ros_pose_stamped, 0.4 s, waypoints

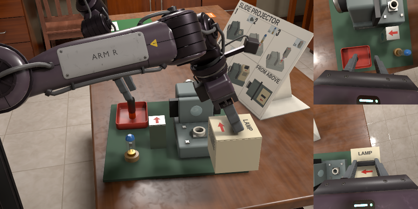R 560 -169 222, 41 0 -91, 0 -100 0, 49. L 329 143 133, 36 -8 -93, -20 -98 0, 47. Base. Camera 383 -789 639, 2 86 -51, 100 -5 -4
right_pose: {position: {x: 0.5602, y: -0.1691, z: 0.2216}, orientation: {x: -0.978, y: -0.002, z: -0.209, w: 0.000}}
right_gripper: {position: 0.0491}
left_pose: {position: {x: 0.3288, y: 0.1433, z: 0.1326}, orientation: {x: 0.977, y: -0.098, z: 0.189, w: 0.021}}
left_gripper: {position: 0.0473}
base: {forward: 0.0000, left: 0.0000, turn_left: 0.000}

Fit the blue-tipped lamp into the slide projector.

right_pose: {position: {x: 0.5607, y: -0.1708, z: 0.2215}, orientation: {x: -0.978, y: -0.002, z: -0.209, w: 0.001}}
right_gripper: {position: 0.0391}
left_pose: {position: {x: 0.3216, y: -0.0165, z: 0.1158}, orientation: {x: 0.973, y: -0.134, z: 0.189, w: 0.028}}
base: {forward: -0.0001, left: 0.0000, turn_left: 0.000}
